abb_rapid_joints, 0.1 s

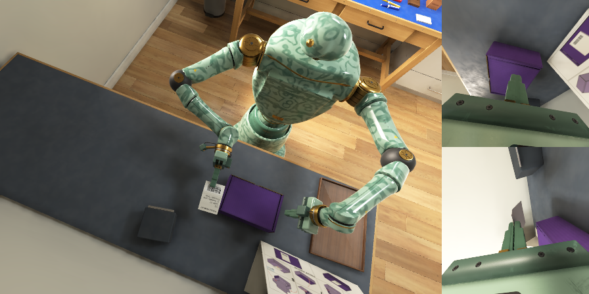R joints 86 49 -94 118 9 -76 29, 644 -177 942, 98 10 -15, -16 2 -99, 0. L joints 115 28 -104 66 148 -85 -32, 639 126 947, 1 -42 -91, 100 1 0, 0. Torso joints 221. Base. Camera 848 -160 1780, -39 -5 -92, -36 93 10
T_ROB_R: MoveAbsJ [86.1,48.5,-93.6,117.8,8.6,-75.9,29.2], vmax, fine, tool0;
T_ROB_R: g_MoveTo 0.2;
T_ROB_L: MoveAbsJ [114.7,27.7,-103.7,65.7,148.0,-85.4,-32.0], vmax, fine, tool0;
T_ROB_L: g_MoveTo 0.0;
Set_torso [220.8];
Set_base [0.0,0.0,0.0];

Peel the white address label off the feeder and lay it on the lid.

T_ROB_R: MoveAbsJ [81.8,38.5,-90.1,121.6,16.0,-95.1,31.3], vmax, fine, tool0;
T_ROB_L: MoveAbsJ [114.6,27.6,-103.7,65.6,148.0,-85.3,-32.1], vmax, fine, tool0;
T_ROB_L: g_MoveTo 0.3;
